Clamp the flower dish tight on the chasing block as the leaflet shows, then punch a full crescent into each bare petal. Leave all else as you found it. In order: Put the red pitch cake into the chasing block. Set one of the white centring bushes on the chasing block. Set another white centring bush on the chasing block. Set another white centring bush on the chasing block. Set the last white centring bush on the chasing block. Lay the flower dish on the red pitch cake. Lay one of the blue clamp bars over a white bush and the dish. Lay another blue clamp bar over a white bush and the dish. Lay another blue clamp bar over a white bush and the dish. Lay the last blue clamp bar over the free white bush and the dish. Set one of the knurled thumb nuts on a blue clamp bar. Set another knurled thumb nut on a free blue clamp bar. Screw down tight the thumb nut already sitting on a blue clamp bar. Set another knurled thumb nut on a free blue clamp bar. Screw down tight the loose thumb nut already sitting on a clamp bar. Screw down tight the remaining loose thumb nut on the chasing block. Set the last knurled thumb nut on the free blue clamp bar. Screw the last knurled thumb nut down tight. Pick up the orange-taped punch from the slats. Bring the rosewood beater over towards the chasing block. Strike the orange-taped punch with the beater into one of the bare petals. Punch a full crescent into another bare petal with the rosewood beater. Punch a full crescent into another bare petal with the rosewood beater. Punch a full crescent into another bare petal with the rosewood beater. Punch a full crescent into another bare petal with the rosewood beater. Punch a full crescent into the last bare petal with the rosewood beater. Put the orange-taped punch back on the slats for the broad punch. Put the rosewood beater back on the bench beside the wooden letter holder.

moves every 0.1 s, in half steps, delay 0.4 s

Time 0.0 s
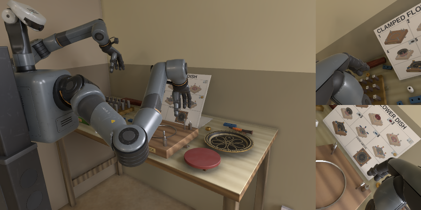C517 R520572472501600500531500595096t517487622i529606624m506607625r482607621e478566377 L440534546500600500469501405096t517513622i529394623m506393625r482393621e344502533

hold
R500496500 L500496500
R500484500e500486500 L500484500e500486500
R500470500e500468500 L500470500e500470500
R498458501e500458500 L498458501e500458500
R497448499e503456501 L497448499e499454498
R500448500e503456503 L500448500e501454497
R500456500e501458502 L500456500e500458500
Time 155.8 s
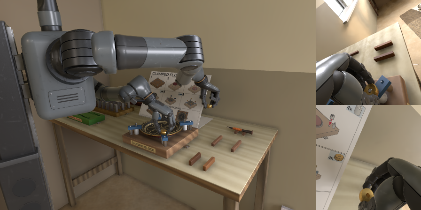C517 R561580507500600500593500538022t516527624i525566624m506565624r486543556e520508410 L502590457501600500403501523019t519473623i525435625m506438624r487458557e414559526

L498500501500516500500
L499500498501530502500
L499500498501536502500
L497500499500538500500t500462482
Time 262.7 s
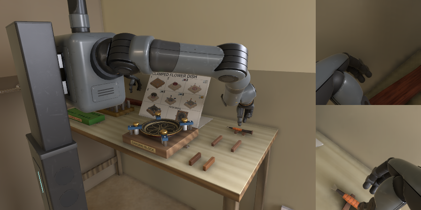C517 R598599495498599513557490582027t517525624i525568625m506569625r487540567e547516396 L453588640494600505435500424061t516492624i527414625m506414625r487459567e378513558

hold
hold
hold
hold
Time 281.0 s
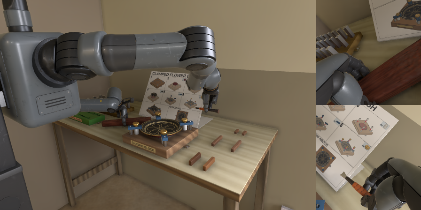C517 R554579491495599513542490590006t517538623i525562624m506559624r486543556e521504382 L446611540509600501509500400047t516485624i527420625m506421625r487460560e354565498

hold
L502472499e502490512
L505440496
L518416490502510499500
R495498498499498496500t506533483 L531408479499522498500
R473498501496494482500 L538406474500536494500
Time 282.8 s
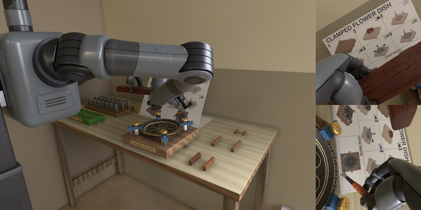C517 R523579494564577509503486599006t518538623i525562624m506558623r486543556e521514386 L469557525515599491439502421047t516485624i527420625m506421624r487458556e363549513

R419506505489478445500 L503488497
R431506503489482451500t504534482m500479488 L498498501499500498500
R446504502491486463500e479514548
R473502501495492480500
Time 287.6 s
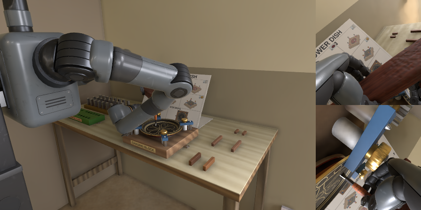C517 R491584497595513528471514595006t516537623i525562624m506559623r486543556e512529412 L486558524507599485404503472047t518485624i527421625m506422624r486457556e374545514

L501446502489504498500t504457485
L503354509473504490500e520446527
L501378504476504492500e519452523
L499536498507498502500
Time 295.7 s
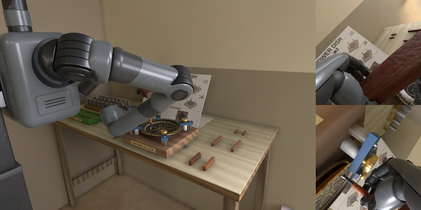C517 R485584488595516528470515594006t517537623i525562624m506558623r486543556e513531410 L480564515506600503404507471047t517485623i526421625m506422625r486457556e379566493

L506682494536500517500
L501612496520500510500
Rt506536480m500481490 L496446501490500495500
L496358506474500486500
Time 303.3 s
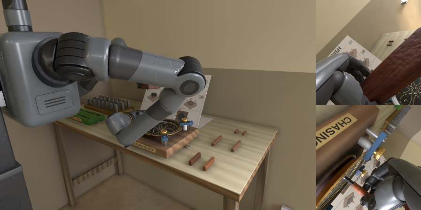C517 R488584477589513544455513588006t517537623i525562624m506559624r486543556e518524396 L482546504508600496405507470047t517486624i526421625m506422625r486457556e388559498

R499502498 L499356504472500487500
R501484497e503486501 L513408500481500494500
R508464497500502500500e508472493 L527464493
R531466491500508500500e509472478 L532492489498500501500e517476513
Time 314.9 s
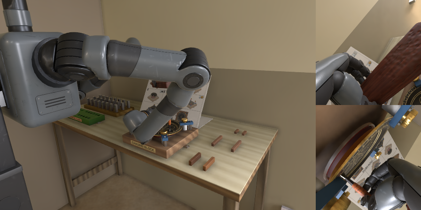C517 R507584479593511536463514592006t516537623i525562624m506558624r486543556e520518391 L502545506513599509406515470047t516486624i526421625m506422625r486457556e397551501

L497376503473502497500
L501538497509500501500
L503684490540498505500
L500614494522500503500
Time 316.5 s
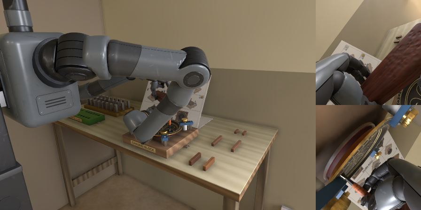C517 R507584479593511536463514592006t516537623i525562624m506558624r486543556e520517392 L502560506512597519406518471047t516486624i526421625m506422625r486457556e392556499

R507480555 L506494536499502498500
R506500553e494506538 L504494535499502498500
R505514539e495506534 L505496532
R502522518 L504494518500502500500
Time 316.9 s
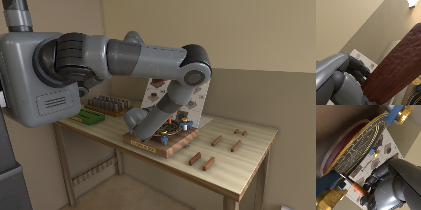C517 R508581479593512536463515592006t518537623i525562624m506558624r486543556e521515390 L503540509513599504406514470047t516486624i526421625m506422625r486457556e399548502

R499522503
R499520496
R499514498 L497498499
R498508501
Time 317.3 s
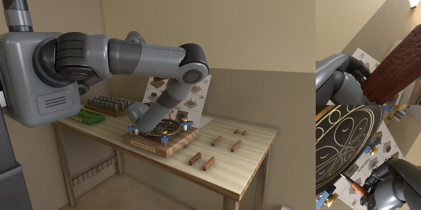C517 R509580490593512535463515592006t518537623i525562624m506558624r486543556e520516397 L504539517514599503405515471047t516486624i526421625m506422625r486457556e399545504

hold
R499504498
hold
hold
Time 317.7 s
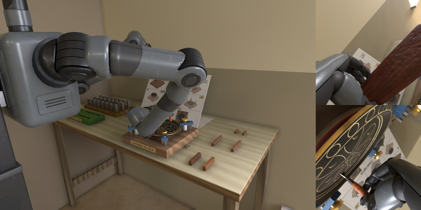C517 R509584490593511536463515592006t518537623i525562624m506558624r486543556e519518398 L504539517514599503405514472047t516486624i526421625m506422625r486457556e400545504

hold
R499486498
R502470499500500500500
R503460501 L499496498
R497464499
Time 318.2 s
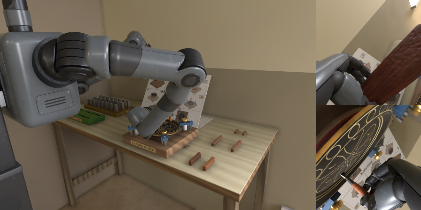C517 R509584490593511536463515592006t517537623i525562624m506558624r486543556e519519398 L504539517514599503405514472047t516486624i526421625m506422625r486457556e400545504

R497478499
hold
R500498500
hold
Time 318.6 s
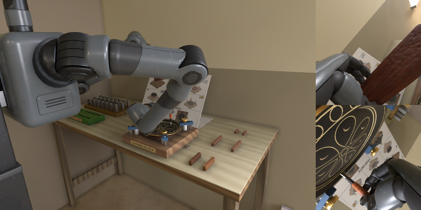C517 R509579491593511536463515592006t518537623i525562624m506558624r486543556e520516397 L505539517514599503405514472047t516486624i526421625m506422625r486457556e400545504

R501498497501502502500t504535482i499484494
R506498487502508516500e502490489
R514498478503514533500e505482473
R520496472504520543500e506480458
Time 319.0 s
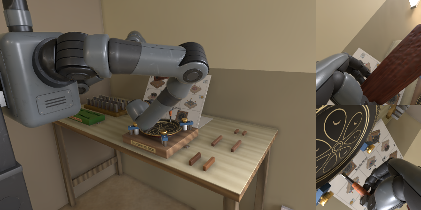C517 R509577491593511536463515592006t518537623i525562624m506558624r486543556e520514396 L504539517514599503405514472047t516486624i526421625m506422625r486457556e400545504

R524494466503524552500e505474447 L496500499
R525494464504526554500 L479518505502504499500
R525496464504524554500 L458544513504508501500
R526498465504524554500 L439562519506512500500
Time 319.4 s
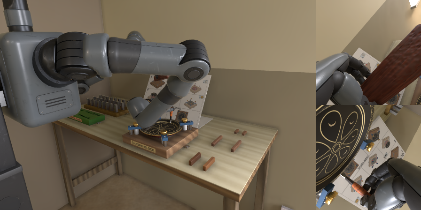C517 R511577488592522531467509594006t517537623i525562624m506558624r486543556e521512393 L504539517514599503405514472047t516486624i526421625m506422625r486457556e400545504

R528496465504524554500 L430572524506514500500
R528496465504524554500 L428576525507514502500
R530496464504526554500 L428578523509514501500
R532498463504526554500 L428578523509516501500
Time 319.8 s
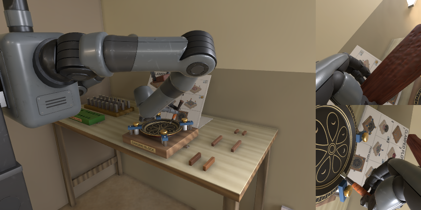C517 R516578480581557516483497598006t517537623i525562624m506558624r486543556e521507381 L500544519514599505404515475047t516486624i526421625m506422625r486457556e395549504

R531500462504524554500 L426580524507516502500
R531500462504524554500 L428578525507514502500
R532500463503524552500 L428578525509514501500
R527500469503522544500 L428578523509514501500
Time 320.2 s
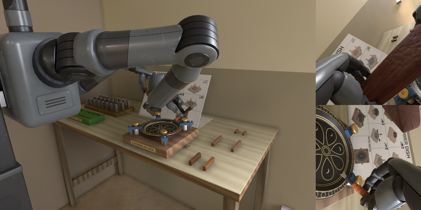C517 R522578472554584505504492600006t517537623i525562624m506558624r486543556e519500368 L485561524514599510402516486047t516486624i526421625m506422625r486457556e377559503

R521502476501516534500 L428578523507514502500
R512500485500510519500 L428576525507514502500
R504500492500504506500 L430574524508514504500
L441562519507512502500
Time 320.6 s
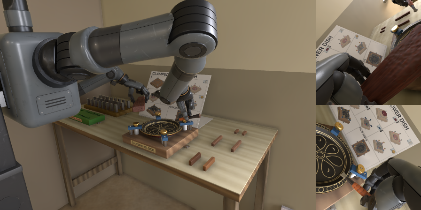C517 R527579464516599501524495597006t517537623i525562624m506558624r486543556e516494359 L470579530515598515401515498047t516486624i526421625m506422625r486457556e358564500

L456546513504510501500
L475524507
L492506503
hold
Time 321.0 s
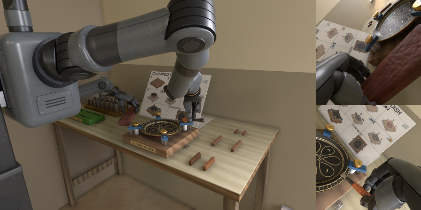C517 R530580461500600501532499595006t517537623i525562624m506558624r486543556e514492357 L454596535515597519401513510047t516486624i526421625m506422625r486457556e343564496

hold
hold
R498498501
L500502500
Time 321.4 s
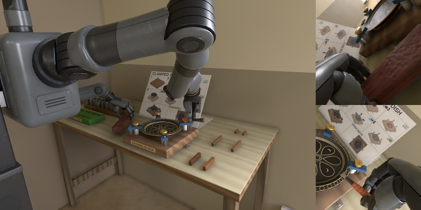C517 R529580461500600501532499595006t517537623i525562624m506558624r486543556e514492357 L448603538516597521402513515047t516486624i526421625m506422625r486457556e337563494

L500512500500502500500
L498518501
L498516501t506456486m500521494
L499514498
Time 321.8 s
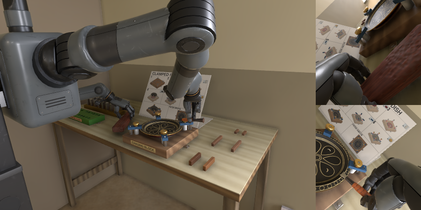C517 R529580461500600501532499595006t517537623i525562624m506558624r486543556e514492357 L449603538516597521402513515047t516486624i526421625m506422625r486457556e338563494

L499510498
L500510500t502477495i499512498m500511497
Lt499500500i500501500m500501500
Lt500501500i500499500m500499500
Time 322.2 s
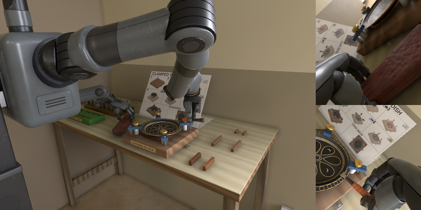C517 R529580461500600501532499595006t517537623i525562624m506558624r486543556e515492357 L448606538516597521402513516047t516486624i526421625m506422625r486457556e338564494

Lt500501500i500499500m500499500
Lt500501500i500498500m500498500
Lt500502500i500498500m500498500
Lt500508500i501492500m500492500r500501504
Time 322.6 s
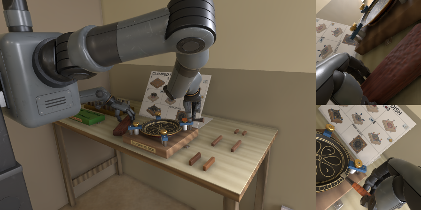C517 R529580461500600501532499595006t517537623i525562624m506558624r486543556e514492357 L449608538516596521402513516049t516487623i526421625m506421625r486457556e339564494

Lt501506500i501491500m500492500r500501505
Lt501503500i501495500m500495500r500501505
Li500500499m500500499r500501505
Lt500499500i500503500r500501505
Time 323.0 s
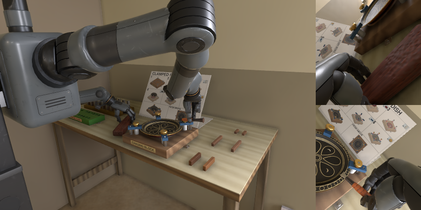C517 R529580461500600501532499595006t517537623i525562624m506558624r486543556e514492357 L449609538516597521402513516055t516490624i527418625m506418625r486457556e338564494

Lt500499500r500501504
Lt500499500
Lt500499500i500501500
Lr500500501
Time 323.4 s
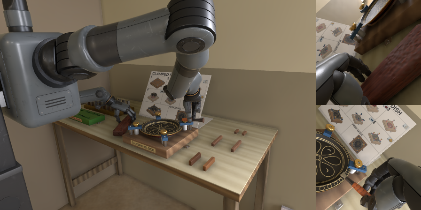C517 R529580461500600501532499595006t517537623i525562624m506558624r486543556e515492357 L449609538516597520402513516065t517494624i527412625m506413625r487459563e338564494

L501490502491502505500t500503500i500496500m500496500
L501472504474502516500
L503460508464502523500
L505460507464504523500
L503470503472502516500t500501500
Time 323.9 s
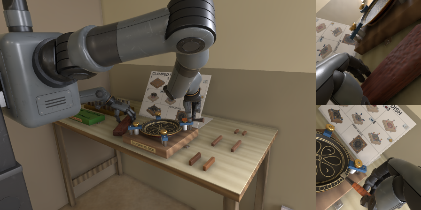C517 R529580461500600501532499595006t517537623i525562624m506558624r486543556e515492357 L448609538515597520402512516063t517493624i527414625m506413624r487460567e338564494

L500484500486500507500
hold
hold
hold
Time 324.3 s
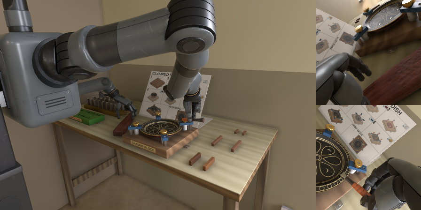C517 R530580461500600501532499595006t517537623i525562624m506558624r486543556e515492357 L449601538501600496401501516070t517496624i528410625m506410624r487459567e346559503

L501518502
L503534501500498500500
L503538501
L500532500
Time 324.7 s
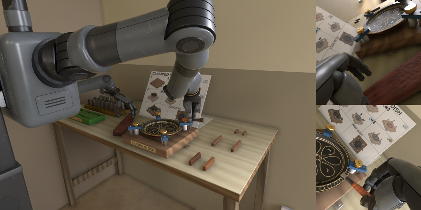C517 R529580461501600501532499595006t517537623i525562624m506558624r486543556e514492357 L448600538499600492401500516070t517497624i528410625m506410624r487459567e348557505

L500528500
L499524498
L499516498
hold
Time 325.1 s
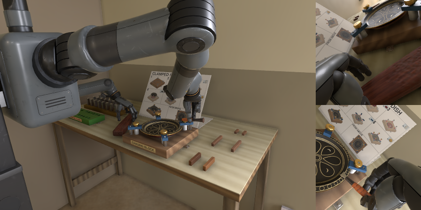C517 R529580461500600501532499595006t517537623i525562624m506558624r486543556e515492357 L449606538499600492401500515070t517497624i528410625m506410624r487459567e349559504

hold
Lt500497500i500501500m500503500
Lt500492500i499507500m500509500
Lt500488500i499510500m500512500
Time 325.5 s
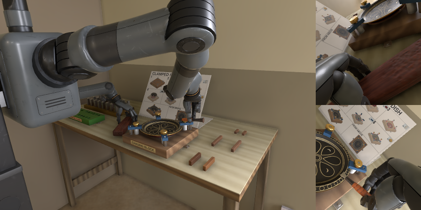C517 R529580461500600501532499595006t517537623i525562624m506558624r486543556e515492357 L449611538499600492401500515070t517497624i528410625m506410624r487459567e350560503

Lt500488500i499510500m500512500
Lt500489500i499511500m500512500
Lt500502500i500505500m500500501
Lt501486498i500506499m500506498r500500498
Lt503469493i499513497m500513495r500500497
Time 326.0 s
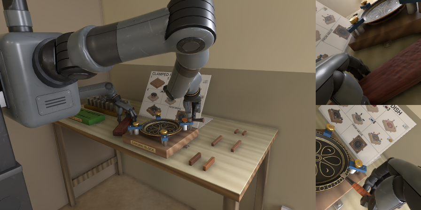C517 R529580461500600501532499595006t517537623i525562624m506558624r486543556e515492357 L449611538499600492401500515057t517490624i527416625m506417624r487459567e350560503

Lt504456487i499519496m500519494
Lm500519494r500500497
Lt504457486i498523495m500522493r500500497
hold
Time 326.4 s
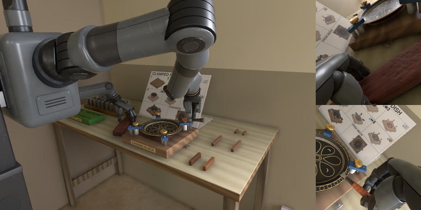C517 R529580461500600501532499595006t517537623i525562624m506558624r486543556e514492357 L449611538499600492401501515050t517488624i526421625m506422625r487459567e350560503

Lr500500497
L502494499500498500500
L516474492500492500500
L534446482497484499500m500523493r500499497
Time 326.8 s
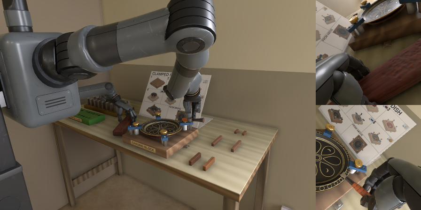C517 R529580461500600501532499595006t517537623i525562624m506558624r486543556e515492357 L449611538499600492401500515047t516485623i527421625m506422624r487459563e350560503

L548422473495478498500
R497498499501498497500 L555408470495474498500
R491498510500492483500e504500511 L559404469496472499500
R480498522499484466500 L558408467496472499500t506457486r500499499
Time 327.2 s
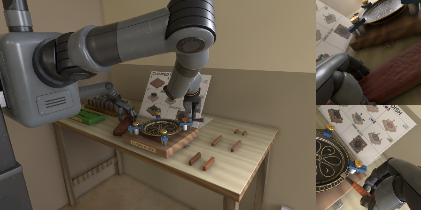C517 R529580461500600501532499595006t517537623i525562624m506558624r486543556e515492357 L450609538499600492401500512047t515485624i526421625m506422624r487459560e350560503

R471498531499476456500 L558408467495472498500
R465502533499474449500 L558408467495472498500
R466500535498472446500 L558408467495472498500
R468500535498472446500 L558408467493472498500
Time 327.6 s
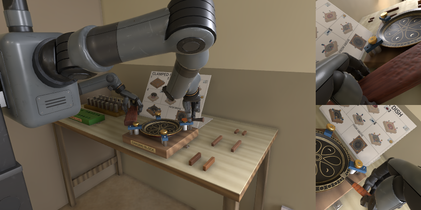C517 R529580462506600501530498595006t517537623i525562624m506558624r486543556e515492358 L462591531502599489400501494047t515485624i526421625m506422624r487458557e355559504

R468502535500472445500 L560406466493470498500
R468504535500472445500 L558408467495472498500
R470502534498472446500 L556410468495472498500
R469502532498472446500e510530554 L555412468496472499500t507457486
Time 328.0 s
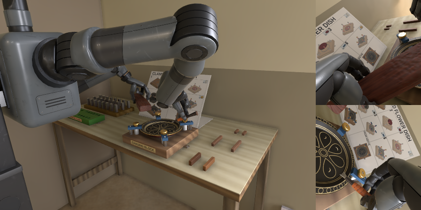C517 R524579469540591504510491599006t517537623i525562624m506558624r486543556e518497364 L474572525506599486404502473047t515485624i526421625m506422624r486457556e366558506

R469504532498472446500 L548424473496478499500
R471504533498472446500 L535442479497484499500
R471506533498472446500 L518468490497490499500
R473504533499472448500
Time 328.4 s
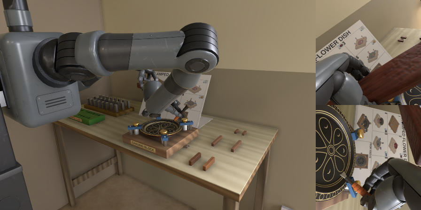C517 R518579477572568515486493599006t517537623i525562624m506558624r486543556e521505373 L487553517511598483412501453047t515485624i526421625m506422624r486457556e382552508

R478504527499476456500 L498496501
R481502519498482465500e497510533
R491502510499490479500
hold
